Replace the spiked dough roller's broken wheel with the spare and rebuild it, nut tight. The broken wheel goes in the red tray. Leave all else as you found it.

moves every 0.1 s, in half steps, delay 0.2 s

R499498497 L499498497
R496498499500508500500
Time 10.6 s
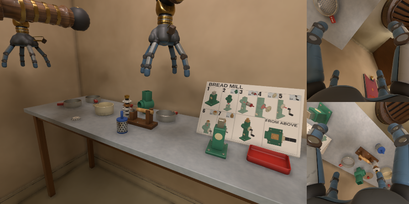C515 R514507416500600500418500557195t500390679i609500679m500609679r391500679e550449319 L309507491500600500582500443195t500610679i610500679m500390679r390500679e407448459

R496500501500522500500
R492502504500546500500
R487502506500572500500e497496516
R485502508500586500500e496492518
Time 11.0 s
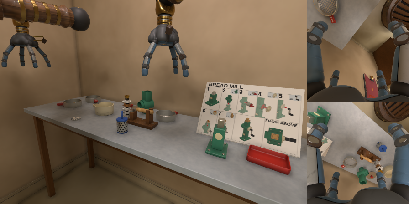C515 R513507416500600500426500567195t500390679i609500679m500609679r391500679e550449319 L309507491500600500582500443195t500610679i610500679m500390679r390500679e407448459

R484502510500590500500e497492516
R484504510500590500500e494492519
R485504508500590500500e493492521
R485502508500590500500e497498516
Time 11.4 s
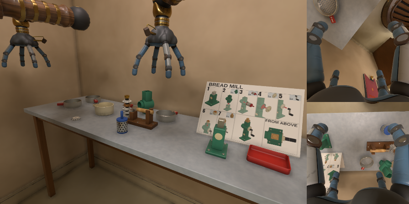C515 R510508419500600500483500599195t500390679i609500679m500609679r391500679e550447322 L309507491500600500582500443195t500610679i610500679m500390679r390500679e407447459

R484500510502590501500e497496516
R483504507502588501500e494494517
R485504508500588500500e494494517
R487502508500590500500e494494519
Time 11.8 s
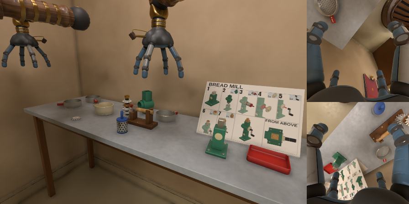C515 R507509421500600500551500586195t500390679i609500679m500609679r391500679e549445325 L309507491500600500582500443195t500610679i610500679m500390679r390500679e407447459

R487500508500580500500e494492519
R490500505500554500500 L499500497
R494500500502530501500
hold
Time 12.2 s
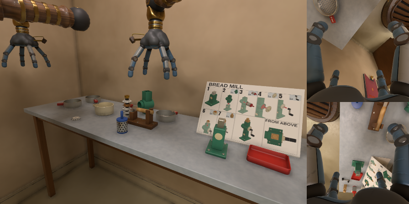C515 R505510423500600500590500544195t500390679i609500679m500609679r391500679e548443328 L309507491500600500582500443195t500610679i610500679m500390679r390500679e407448459

hold
hold
hold
hold
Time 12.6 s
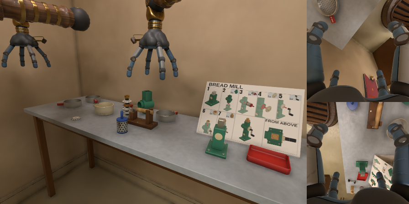C515 R504510423500600500595500531195t500390679i609500679m500609679r391500679e548443328 L309507491500600500582500443195t500610679i610500679m500390679r390500679e407448459

hold
R499496497
hold
R497498497
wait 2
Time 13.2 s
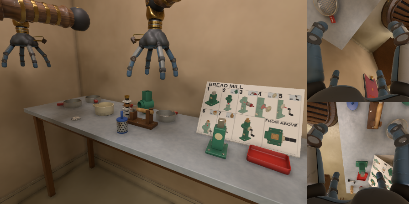C515 R504510424500600500595500531195t500390679i609500679m500609679r391500679e548443328 L309507491500600500582500443195t500610679i610500679m500390679r390500679e407448459

R491498510498502499500t500502500i498500500m500498500r502500500 L489494490
R480500523498504499500t500508500i492500500m500492500r508500500 L473486481
R471500533500508500500t500512500i488500500m500488500r512500500 L455474471
R466502540500510500500t500511500i489500500m500489500r511500500 L439464460
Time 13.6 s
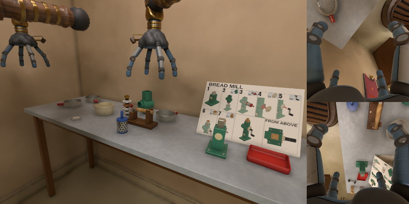C515 R503510425500600500595500530195t500392679i608500679m500608679r392500679e547443330 L308506490500600500582500443195t500610679i610500679m500390679r390500679e406448459

R466502540501512498500t500508500i489500500m500489500r511500500e479498552 L429456452e449466528
R464504539503516499500t500505500i489500500m500489500r511500500e480496550 L428454450e443462526
R466504540502520501500t500505500i489500500m500489500r511500500e478502550 L429458448e443470526
R469506538502520501500t500506500i489500500m500489500r511500500e477506551 L436468452e445478522
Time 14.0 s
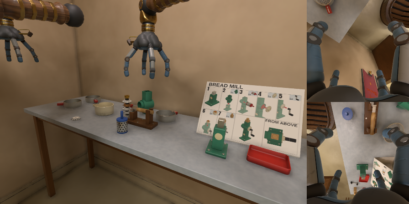C515 R497510433500600499597500524172t500404679i595500679m500595679r405500679e544442340 L296499482500600500582500442195t500610679i610500679m500390679r390500679e397442465

R469508538500522500500t500507500i489500500m500489500r511500500e476506549 L451480463
R469508538500522500500t500508500i489500500m500489500r511500500e473504550 L468490475
R469510538502522501500t500508500i489500500m500489500r511500500 L485496487
R469510538503522499500t500509500i489500500m500489500r511500500
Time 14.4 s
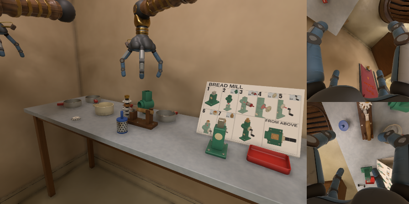C515 R488512444500600499600500505148t500413679i580500679m500580679r420500679e539442351 L281492472500600500582500442195t500610679i610500679m500390679r390500679e384436470

R471512537503522499500t500509500i489500500m500489500r511500500 L501498496
R469512536502522501500t500509500i488500500m500488500r512500500
R467514536502522501500t500509500i488500500m500488500r512500500
R469516536502522501500t500510500i488500500m500488500r512500500e470508541
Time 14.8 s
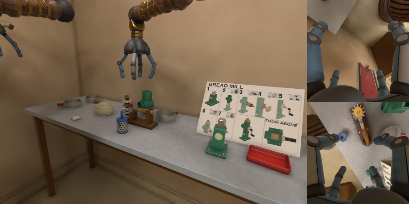C515 R482515453500600499599500488124t500424679i567500679m500567679r433500679e533444361 L280492472500600500582500443195t500610679i610500679m500390679r390500679e382435471

R470518534500522500500t500511500i487500500m500487500r513500500
R470520534501522498500t500512500i487500500m500487500r513500500
R472524535503520499500t500512500i487500500m500487500r513500500
R473524533502520501500t500513500i487500500m500487500r513500500
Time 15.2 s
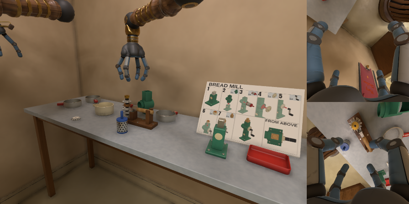C515 R474519462500600499596500471097t500436679i553500679m500553679r447500679e526445370 L280492472500600500582500443195t500610679i610500679m500390679r390500679e382435471

R474528529502520501500t500513499i487500499m500487499r513500499
R477534526502518501500t500513499i488500499m500488499r512500499e472518529
R480538523502514501500t500513500i494500500m500494500r506500500
R484540518503510499500t500512500i496500500m500496500r504500500
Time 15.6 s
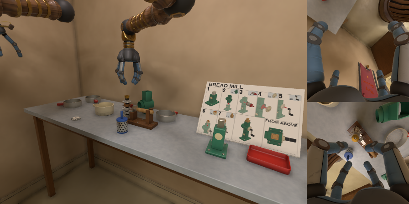C515 R468526470500600499590500456066t500452679i538500679m500538679r462500679e520450378 L280492472500600500582500443195t500610679i610500679m500390679r390500679e383435471

R491540510503506499500i499500500m500499500r501500500
R494532504502504501500t500506497i487500495m500487495r513500495
R500518500t500502500i499500500m500499500r501500500
Rt500504499i494500498m500494498r506500498
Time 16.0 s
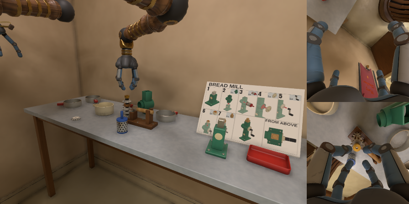C515 R465535474500600499586499450048t500465679i533500679m500533679r467500679e515454382 L280492472500600500582500443195t500610679i610500679m500390679r390500679e383435471

Rt500513495i484500492m500484492r516500492
R499496496t500501501i504500502m500504502r496500502
hold
hold
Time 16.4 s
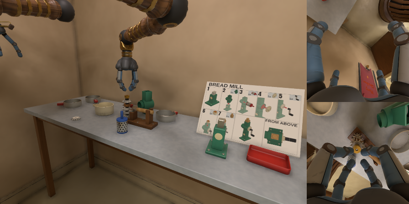C515 R465537474500600500586500449026t500474675i520500674m500520674r480500674e515456382 L280492472500600500582500443195t500610679i610500679m500390679r390500679e383435471

Ri506500502m500506502r494500502 L502496494
R503498497
hold
L499498496
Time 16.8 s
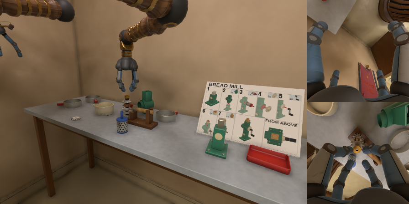C515 R465536474500600500586500449043t500469679i531500679m500531679r468500679e515456382 L280492471500600500582500443195t500610679i610500679m500390679r390500679e383435471

hold
hold
R496510499
R494522500
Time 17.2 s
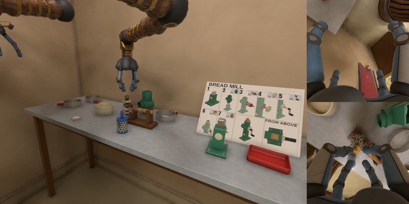C515 R466536474500600500586500449044t500469679i532500679m500532679r468500679e515456382 L280492471500600500582500443195t500610679i610500679m500390679r390500679e383435471

R494534500
R496542499
R497540497
R499528497e492516504
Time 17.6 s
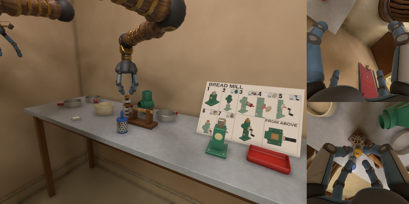C515 R464542475500600500586500449044t500469679i532500679m500532679r468500679e514459383 L280492471500600500582500443195t500610679i610500679m500390679r390500679e383435471

R501514498e491506508
hold
hold
Rt500503500i496500500m500496500r504500500
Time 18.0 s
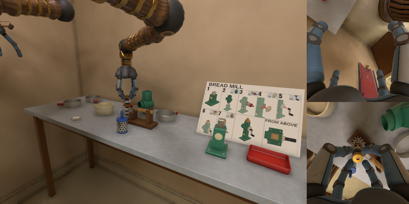C515 R464548475500600500586500449044t500469679i532500679m500532679r468500679e513462384 L280492471500600500582500443195t500610679i610500679m500390679r390500679e383435471

Rt500505500i494500500m500494500r506500500
Rt500505500
Rt500505500i494500500m500494500r506500500
Rt500505500i494500500m500494500r506500500
Rt500505500i494500500m500494500r506500500
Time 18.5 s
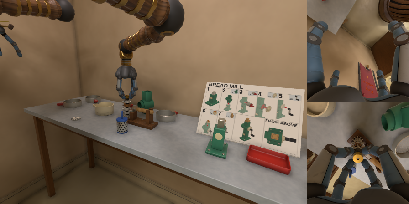C515 R464548475500600500586500449035t500473679i527500679m500527679r473500679e513462384 L280492471500600500582500443195t500610679i610500679m500390679r390500679e383435471

Rt500505500i494500499m500493499r506500499
R499498496t500503498i495500497m500494497r505500497
Rt500507496i487500493m500487493r513500493
Rt500512493i481500489m500480489r520500489
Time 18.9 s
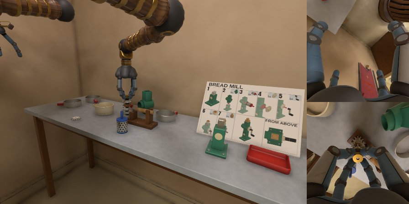C515 R464548475500600500586500449027t500477680i523500680m500523680r477500680e513462384 L280492471500600500582500443195t500610679i610500679m500390679r390500679e383435471

Rt500514492i479500488m500479488r521500488
hold
Rt500513493
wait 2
R501496496500460500500
R501496496500420500500e494502504
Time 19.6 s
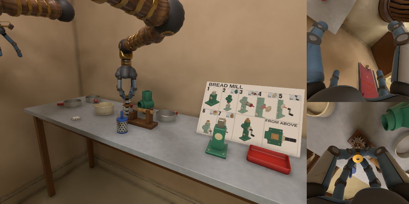C515 R464548475500600500586500449024t500478678i522500679m500522679r478500679e513462384 L280492471500600500582500443195t500610679i610500679m500390679r390500679e383435471

R501496498500408500500
R501496498500406500500i481495489m505480489r520506489e494494504
R501496496500404500500i482491490m509481489r519510489
R501496498500404500500i482486490m513482489r517513490e495502503
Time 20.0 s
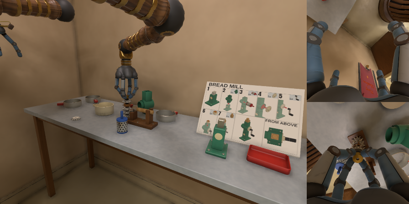C515 R464548475500600500600500494023t500479678i520505678m494521678r479494678e513462384 L280492471500600500582500443195t500610679i610500679m500390679r390500679e383435471

R499496497500406500500i481482490m514482490r515515492
R499496497500406500500e494496504
R499496496500404500500
R501496496500406500500i475491486m504482490r511505494e494498506
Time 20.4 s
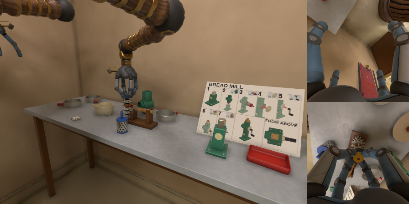C515 R464548475500600500578500562022t500478678i524505679m498520678r482497677e513462384 L280492471500600500582500443195t500610679i610500679m500390679r390500679e383435471

R501496498500406500500i474495485m501482490r509502495
R501496498500406500500i474499486m498482490r508498496e494502504
R499496497500406500500i475501486r508497496
R499496497500406500500i475501486r509496495e491502508
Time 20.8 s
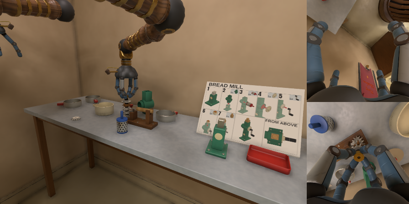C515 R464548475500600500517500599023t500478678i526495680m505521678r484505676e513461384 L280492471500600500582500443195t500610679i610500679m500390679r390500679e382435471

R499496496500406500500
R499496496500406500500t501513493i474501486r510496495e494498504
R499496496500408500500
R501496496500408500500e494498506
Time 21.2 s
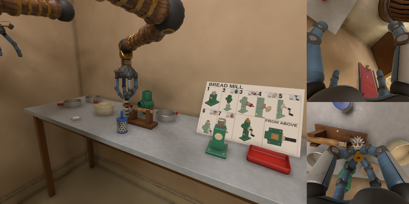C515 R464548475500600500447500585023t500478679i525497680m502521678r482503677e513461384 L280492471500600500582500443195t500610679i610500679m500390679r390500679e383434471

R501498496500406500500
R501496496500406500500t501514492i475500486m503482490r511496494e494502504
R501496496500406500500
R501496496500406500500e494500504
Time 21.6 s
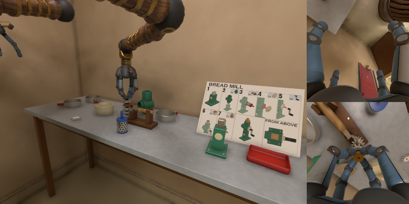C515 R464548475500600500404500529023t500478679i524498680m501521678r482502677e513460384 L280492471500600500582500443195t500610679i610500679m500390679r390500679e382435471

R502498494500406500500t501514493i475501486r510495495
R503498497500406500500t501514493e494502504
R503498497500408500500t501514492m503483490
R503498497500408500500t501514492i475500485e494502504
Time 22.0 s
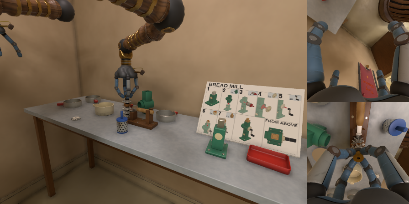C515 R464548475500600500406500466023t500478678i524499680m501521679r481502677e513460384 L280492471500600500582500443195t500610679i610500679m500390679r390500679e383435471

R502498494500406500500t501514492r510496495
R501496496501406498500t501508496i486500493m503490495r506498497e494500504
R501496496501406498500t500501500i499500500m501499500r501500500
R501496496500424500500t500499500i501500500m501501500r500501500e494500504
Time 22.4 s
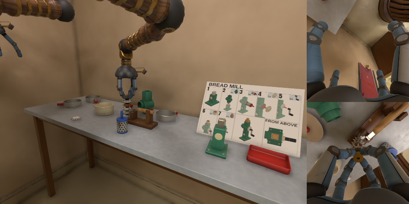C515 R464548475500600500460500408023t500478678i523500679m500520678r481501678e513460384 L280492471500600500582500443195t500610679i610500679m500390679r390500679e383435471

R501496496500494500500t500499500i502500500m501502500r499500500
R503498497500564500500t500498499i502500499m501502499r498500499e494502504
R501500496500592500500t500498499i503500499m500502499r498500499 L501498496
R501498498500594500500t500495500i505500500m500506500r493499500e494502504
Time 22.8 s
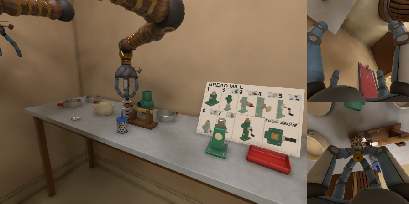C515 R464547475500600500507500400027t500476679i525500680m500522679r479501679e513460384 L280492471500600500582500443195t500610679i610500679m500390679r390500679e383435471

R501498498500594500500t500495500i503500500r492499501
R501496498501594498500t500497500r494499501e495504503
R499498496500594500500
R499498496500592500500t500501500e494502504
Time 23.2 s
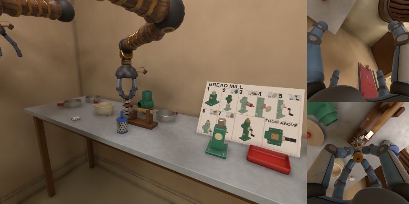C515 R464548475500600500443500418034t500472679i529500679m500526678r475501678e513460384 L280492471500600500582500443195t500610679i610500679m500390679r390500679e383435471

R499498496500592500500
R499496497500594500500e494502504
R501500498500594500500
R501498498500594500500e495506503
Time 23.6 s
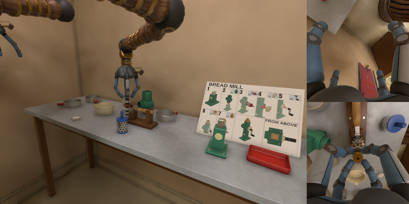C515 R464547475500600500401500485039t500471679i529500679m500529679r470500679e513460384 L280492471500600500582500443195t500610679i610500679m500390679r390500679e383435471

R501498496500594500500
R501498496500592500500e494502504
R499498496500592500500
R499496497500594500500e494502504
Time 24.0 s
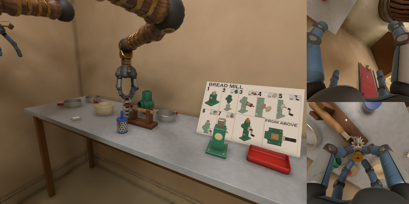C515 R464547475500600500416500555038t500471679i529500679m500529679r470500679e513460384 L280492471500600500582500443195t500610679i610500679m500390679r390500679e383435471

R501498498500594500500
R501498498500592500500e494504504
R501498496500592500500
R501498496501594498500e495506503
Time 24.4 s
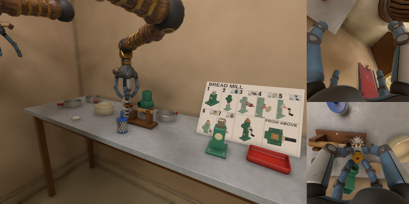C515 R464547475500600500474500596038t500471679i529500679m500529679r470500679e513461384 L280492471500600500582500443195t500610679i610500679m500390679r390500679e383435471

R501498496500594500500e494504504
R499498496502594501500
R499498496502594501500e497506503
R501498496500592500500
